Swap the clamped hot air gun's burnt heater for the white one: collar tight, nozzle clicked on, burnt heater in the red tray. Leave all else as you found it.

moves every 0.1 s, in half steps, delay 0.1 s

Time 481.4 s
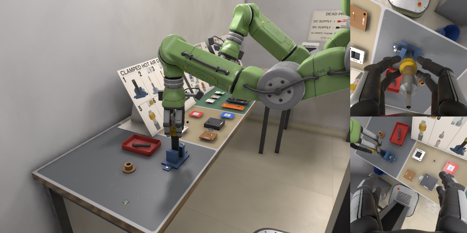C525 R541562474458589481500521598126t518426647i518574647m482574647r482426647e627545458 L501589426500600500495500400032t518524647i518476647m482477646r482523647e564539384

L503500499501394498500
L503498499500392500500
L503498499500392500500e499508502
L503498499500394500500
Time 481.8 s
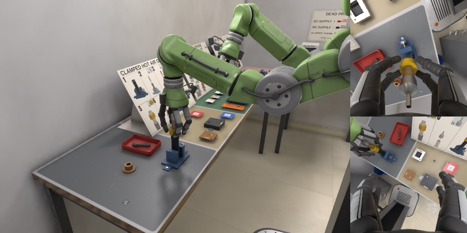C525 R540562474458589481500521598126t518426647i518574647m482574647r482426647e627545458 L501589426500600500566500425032t518524647i518476647m482477646r482523647e563542384

L501500498500394500500
L501500498500400500500
L501498498500434500500
hold
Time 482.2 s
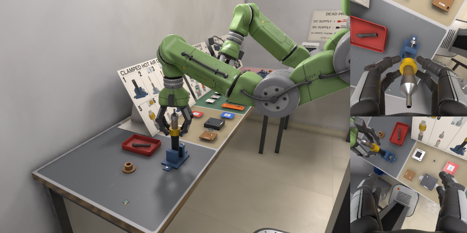C525 R541562474458589481500521598126t518426647i518574647m482574647r482426647e627545458 L500589426500600500599500487032t518524647i518476647m482477646r482523647e563544385

hold
hold
L503500499502498501500t500495500i500505500m500504500r500495500
L502500501502496501500
L503500499499496502500t500495500i500505500m500504500r500495500
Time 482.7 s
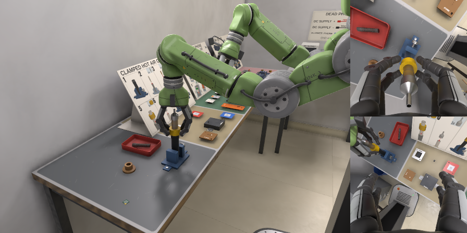C525 R541562474458589481500521598126t518426647i518574647m482574647r482426647e627545458 L500588426500600500600500492030t518523647i518477647m482477646r482523647e563544384

Lt500495500i500505500m500504500r500495500
L501498498500500500500t500495500i500505500m500504500r500495500
L500498500500504500500t500495500i500502500m500504500r500495500
L501498498500522500500t500499500m500501500r500499500
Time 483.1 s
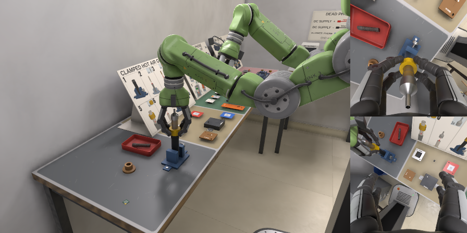C525 R540562474458589481500521598126t518426647i518574647m482574647r482426647e627545458 L501589426500600500600500494018t518516647i518482647m482482647r482517647e563545384

L503498499500546500500t500495498i500508497m500506498r500493497
L501500498500574500500t500492496i500513495m500511496r500487495
L501500498500596500500i500513495r500487495
L501498498500606500500t500492497i500513495m500511496r500487495
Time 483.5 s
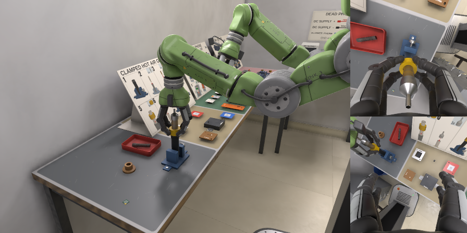C525 R540562474458589481500521598126t518426647i518574647m482574647r482426647e627545458 L500589426500600500590500456015t519514646i518484646m482484646r482515646e563543384

L503498499500608500500t500491496i500514494m500512495r500486494
L503498499500608500500t499490496i500516494m500514494r500484493
L502498501500608500500i500517493
L503498499500608500500m500514494r500484493
